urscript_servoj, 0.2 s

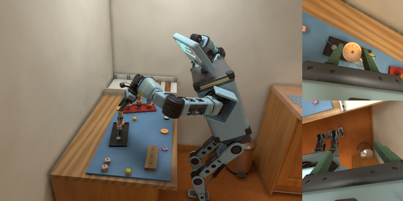R joints 88 118 -10 135 -37 115 -142, 157 -396 1195, 0 0 -100, 1 -100 0, 110. L joints 133 42 -96 99 -111 82 72, 629 248 1095, 58 15 -80, 26 -97 0, 50. Torso joints 421. Base. Camera 338 1461 1761, 8 -89 -45, -99 -10 2
servoj([1.5416, 2.0614, -0.1689, 2.3493, -0.6459, 2.0144, -2.4753]) # right
rq_move(0) # right
servoj([2.3157, 0.7400, -1.6710, 1.7231, -1.9403, 1.4319, 1.2615]) # left
rq_move(139) # left
set_torso([0.421])
set_base([0.000, 0.000, 0.0000])

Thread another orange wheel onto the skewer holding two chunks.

servoj([1.5424, 2.0620, -0.1687, 2.3496, -0.6448, 2.0146, -2.4751]) # right
servoj([2.2923, 0.7326, -1.6760, 1.6910, -1.9594, 1.4044, 1.2470]) # left
rq_move(144) # left
